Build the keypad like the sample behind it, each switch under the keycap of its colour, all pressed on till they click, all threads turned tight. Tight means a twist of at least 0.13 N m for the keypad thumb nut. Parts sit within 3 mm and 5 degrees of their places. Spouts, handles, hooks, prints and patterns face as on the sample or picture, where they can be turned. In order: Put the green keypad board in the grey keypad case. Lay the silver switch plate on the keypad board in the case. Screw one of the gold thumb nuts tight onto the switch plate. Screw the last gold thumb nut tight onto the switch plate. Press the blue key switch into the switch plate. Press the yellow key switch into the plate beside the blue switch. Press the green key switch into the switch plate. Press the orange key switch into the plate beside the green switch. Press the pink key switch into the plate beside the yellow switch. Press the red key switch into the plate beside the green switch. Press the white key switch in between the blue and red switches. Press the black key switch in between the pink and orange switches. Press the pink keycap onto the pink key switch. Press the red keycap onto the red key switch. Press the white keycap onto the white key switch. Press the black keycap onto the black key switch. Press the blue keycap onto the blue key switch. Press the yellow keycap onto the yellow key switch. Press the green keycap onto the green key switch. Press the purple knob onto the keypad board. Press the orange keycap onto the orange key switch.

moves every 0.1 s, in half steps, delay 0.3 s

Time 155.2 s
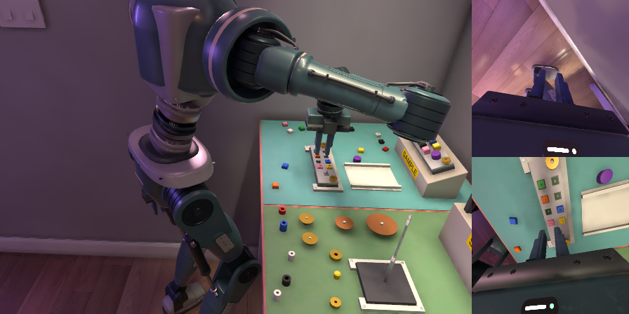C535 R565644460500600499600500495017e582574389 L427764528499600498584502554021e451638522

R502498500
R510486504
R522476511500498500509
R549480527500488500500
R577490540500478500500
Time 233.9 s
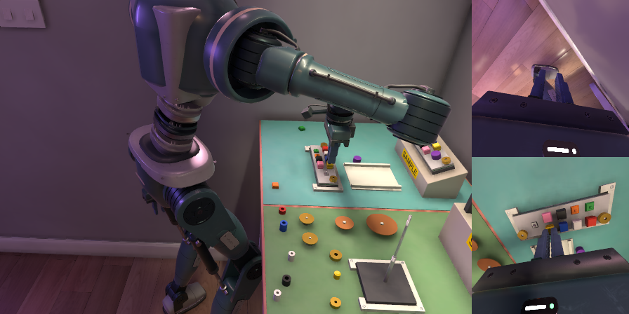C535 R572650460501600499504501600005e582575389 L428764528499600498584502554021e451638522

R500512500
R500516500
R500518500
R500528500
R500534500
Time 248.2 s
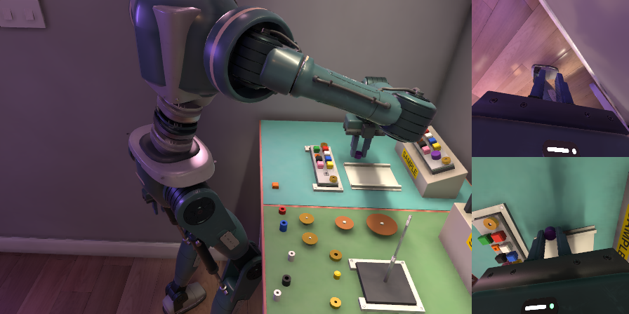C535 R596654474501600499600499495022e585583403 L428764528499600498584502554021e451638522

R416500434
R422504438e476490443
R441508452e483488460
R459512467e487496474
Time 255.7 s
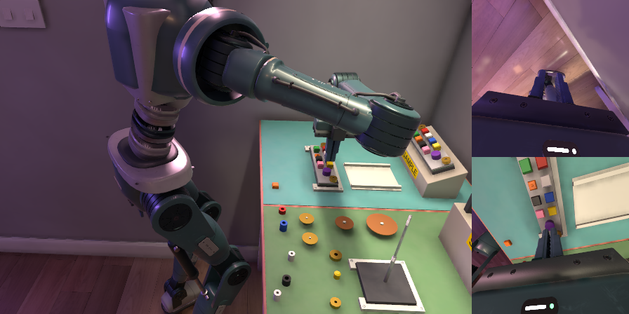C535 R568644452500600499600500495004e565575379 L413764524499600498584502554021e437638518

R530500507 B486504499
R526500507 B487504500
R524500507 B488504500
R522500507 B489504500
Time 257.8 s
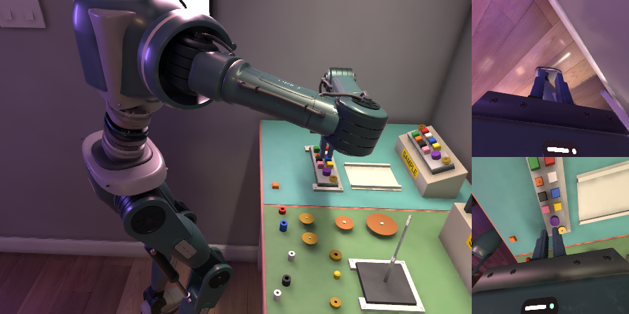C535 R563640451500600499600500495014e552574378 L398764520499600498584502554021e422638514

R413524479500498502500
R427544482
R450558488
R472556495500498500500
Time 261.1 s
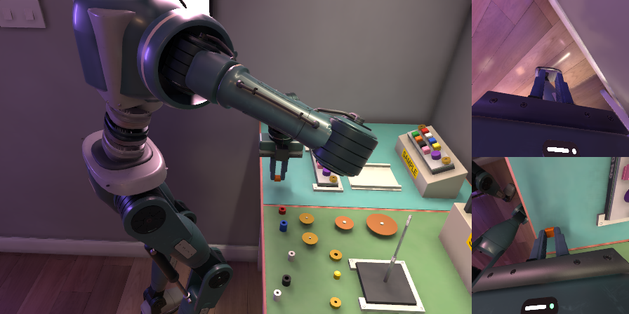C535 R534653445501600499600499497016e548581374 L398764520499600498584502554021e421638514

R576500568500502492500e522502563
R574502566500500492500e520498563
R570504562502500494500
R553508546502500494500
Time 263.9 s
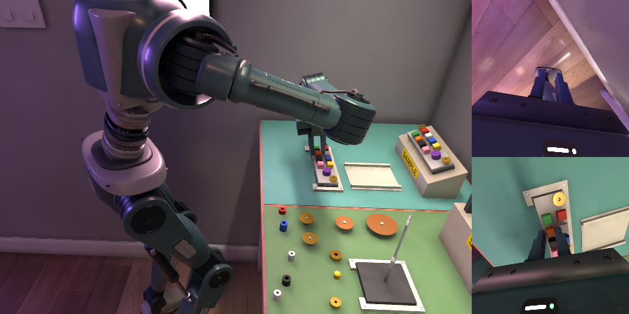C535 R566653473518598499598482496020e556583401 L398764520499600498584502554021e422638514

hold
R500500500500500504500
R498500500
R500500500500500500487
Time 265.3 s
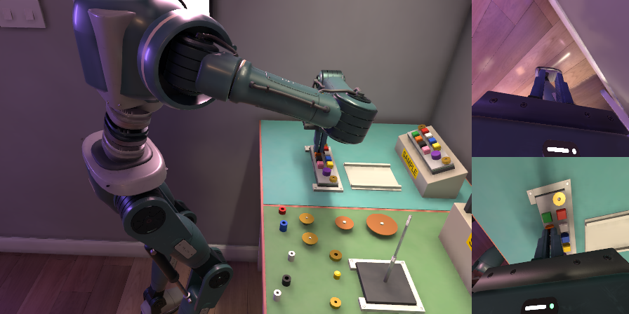C535 R566651473500600499600500496005e556582401 L398764520499600498584502554021e422638514

R500534500
R500538500
hold
hold
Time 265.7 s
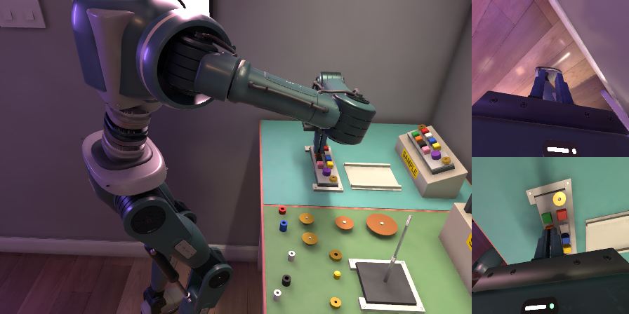C535 R566652473500600499600499496005e556583401 L398764520500600498584501554021e422638514

R500518498
R500498498
R498480498
R492462500500500500540
R472448499500500500540
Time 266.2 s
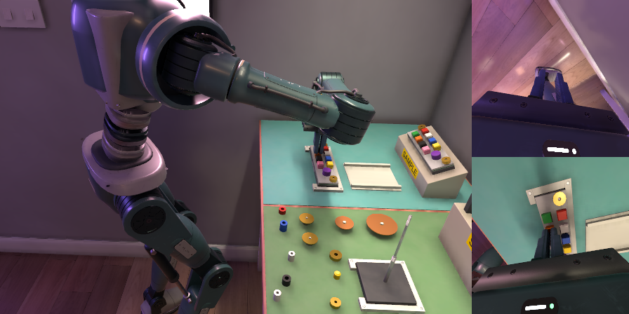C535 R566652473500600499600500496005e556583401 L398764520499600498584501554021e422638514

R454444497500500500540
R434454496500500500533
R420468496
R416480497
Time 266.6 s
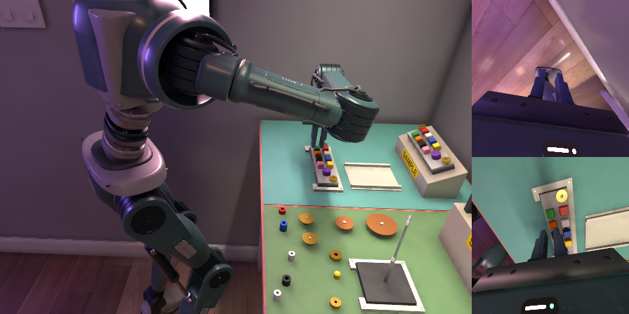C535 R563645473500600499600500496017e557580399 L398764520499600498584502554021e422638514

R422488496
R438496496e500502510
R458500497e502498506
R478500499
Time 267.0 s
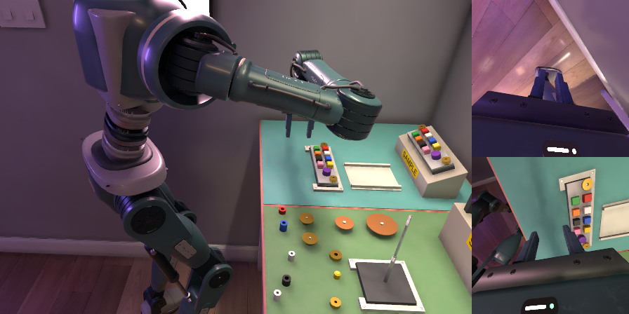C535 R547637472501600499600499496050e557579398 L398764520499600498584502554021e422638514

hold
hold
hold
hold
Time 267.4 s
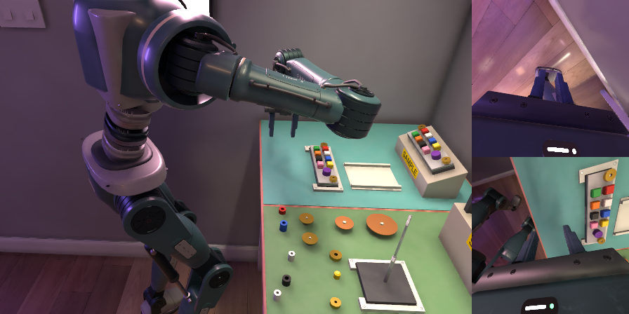C535 R537636472501600499600499496050e557579400 L398764520499600498584502554021e422638514

hold
hold
hold
hold
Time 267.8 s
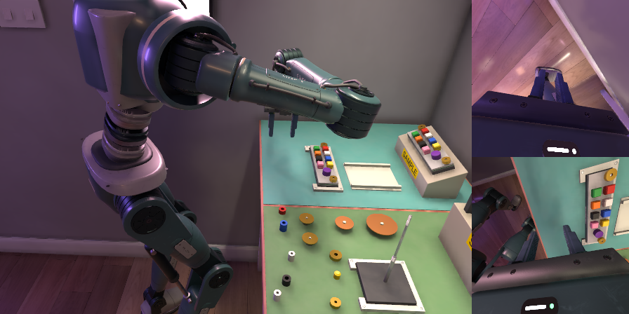C535 R537636472500600499600500496050e557579400 L398764520499600498584502554021e422638514

hold
hold
hold
hold
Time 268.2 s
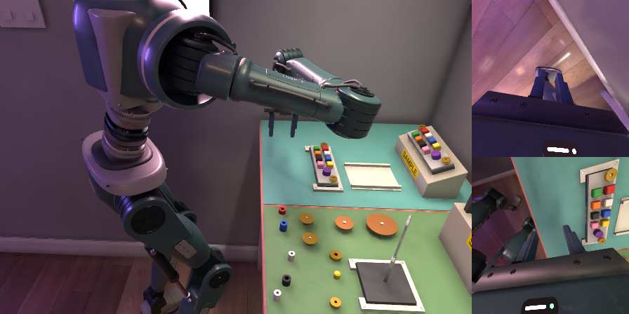C535 R537636472500600499600500496050e557579400 L398764520499600498584502554021e422638514

done
